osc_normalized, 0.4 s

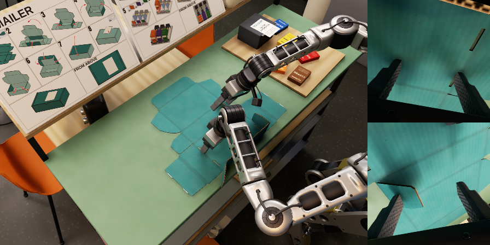R 542 171 58, 37 33 -87, 11 91 39, 80. L 482 299 17, 26 -2 -97, 9 100 0, 79. Base. Camera 183 797 925, 38 -44 -81, -76 -65 0

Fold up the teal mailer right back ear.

[0.002, 0.063, -0.104, 0.059, -0.019, -0.015, -0.46, 0.000, 0.000, 0.000, 0.000, 0.000, 0.000, -0.45, 0.000, 0.000, 0.000]
